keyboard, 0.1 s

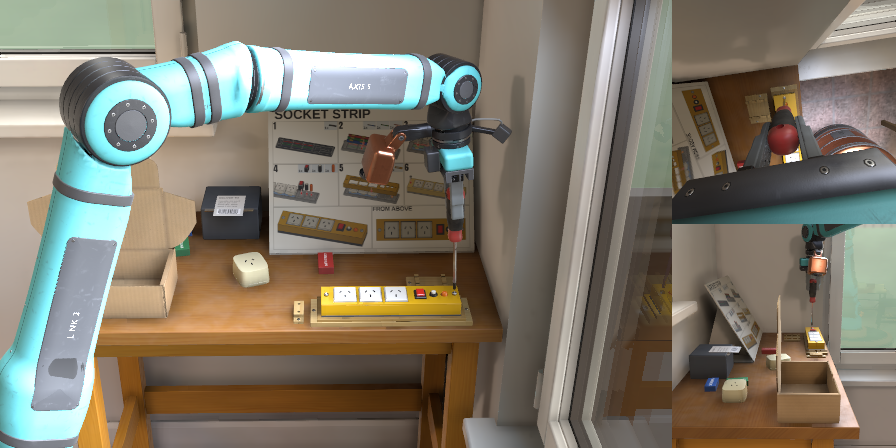R 205 698 1382, 10 99 0, 11 -1 -99, 31. Base. Camera 918, 0 47 88, 100 0 0

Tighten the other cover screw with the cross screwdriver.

> x9
